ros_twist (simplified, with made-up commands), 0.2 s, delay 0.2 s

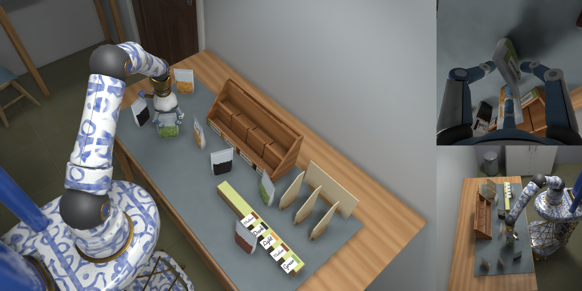R 489 293 107, 1 -1 -100, 100 3 1, 48, tips 0 -35 147, 27 15 147, -27 16 147. Base. Camera 47 -488 1078, 41 46 -79, 74 -67 0

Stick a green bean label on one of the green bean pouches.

twist: {linear: {x: 0.000, y: 0.000, z: 0.000}, angular: {x: 0.00, y: 0.00, z: 0.00}}
gripper: {position: 0.022}
thumb: {thumb_x: 0.000, thumb_y: 0.016, thumb_z: 0.000}
index: {index_x: 0.000, index_y: 0.000, index_z: 0.000}
middle: {middle_x: 0.000, middle_y: 0.000, middle_z: 0.000}
cmd_vel: {linear: {x: 0.000, y: 0.000}, angular: {z: 0.00}}
